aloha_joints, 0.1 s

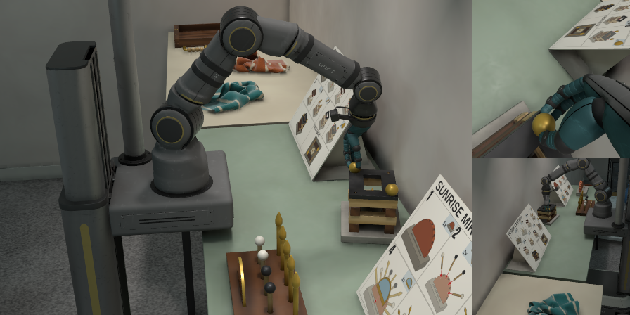R joints 18 29 18 95 9 58 -98, 476 5 138, 1 -35 -94, -1 94 -35, 17, tips 4 25 103, 19 53 104, 3 56 104. Torso joints 555. Base. Camera 100 -1430 836, 6 91 -42, 100 -8 -3
[0.322, 0.507, 0.318, 1.659, 0.161, 1.018, -1.713, 0.21, 0.004, 0.025, 0.103, 0.019, 0.053, 0.104, 0.003, 0.056, 0.104, 0.555, 0.000, 0.000, 0.000]

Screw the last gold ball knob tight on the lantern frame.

[0.267, 0.443, 0.230, 1.749, 0.227, 0.845, -1.296, 0.03, 0.020, 0.054, 0.090, 0.017, 0.037, 0.098, 0.004, 0.047, 0.101, 0.555, 0.000, 0.000, 0.000]
